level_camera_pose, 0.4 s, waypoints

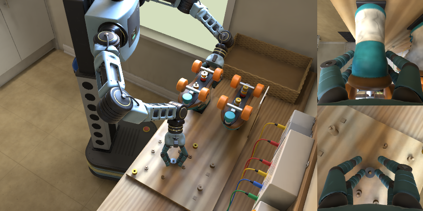R 88 1076 642, -1 85 -53, -100 0 2, 34, tips 19 -25 131, 19 25 131, -19 18 133, -19 -19 134. L 244 962 1005, -42 57 -70, 86 0 -51, 66, tips 19 41 131, 19 -41 131, -19 -42 131, -19 42 131. Base. Camera 1118, 2 75 66, 100 -2 0
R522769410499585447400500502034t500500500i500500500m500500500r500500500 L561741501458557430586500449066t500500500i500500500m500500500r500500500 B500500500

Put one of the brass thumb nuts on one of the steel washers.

R522760411498585447400500503034i500499500m500495499r500506499 L561741501458557430586500449052t500471494i501543487m501543487r502457488
